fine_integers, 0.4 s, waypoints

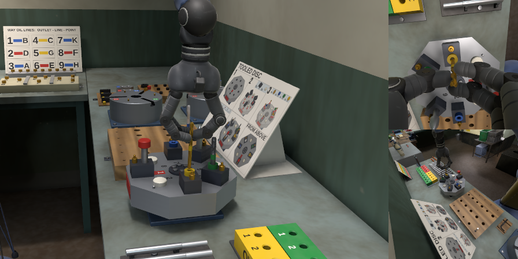R 396 -888 1014, -3 2 -100, -84 55 3, 0, tips 0 -12 159, 15 10 161, -15 4 158. Camera -166 -1609 1356, 59 74 -33, 79 -61 3
39587,-88814,101405,14900,-27499,-434,0,0,-1211,15901,1517,976,16128,-1517,368,15757

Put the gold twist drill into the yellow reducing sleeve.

39618,-88755,100497,14906,-27501,-430,0,0,-710,15662,1517,-9,15530,-1517,367,15750
